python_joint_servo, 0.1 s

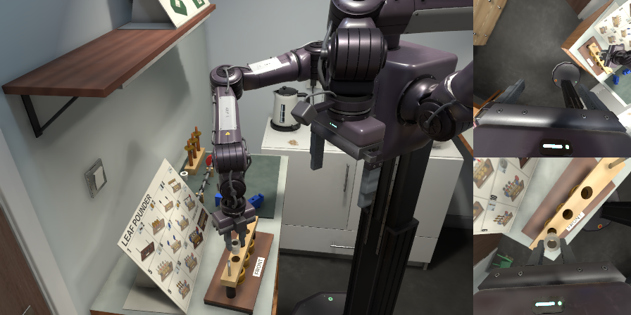R joints 86 13 -107 81 -71 -2 67, 482 -22 175, 0 0 -100, -100 -4 0, 31. L joints -11 147 29 101 -83 55 125, 432 301 574, 0 0 -100, 0 -100 0, 110. Torso joints 941. Base. Camera 796 682 930, -36 -77 -52, -89 45 -4
right.servo_j([1.493, 0.220, -1.872, 1.419, -1.239, -0.030, 1.162])
right.gripper.move(0.031)
left.servo_j([-0.195, 2.562, 0.503, 1.756, -1.455, 0.966, 2.187])
left.gripper.move(0.110)
torso.move(0.941)
base.move(0.000, 0.000, 0.000)

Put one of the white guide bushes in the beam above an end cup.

right.servo_j([1.467, 0.207, -1.887, 1.395, -1.215, -0.052, 1.153])
right.gripper.move(0.018)
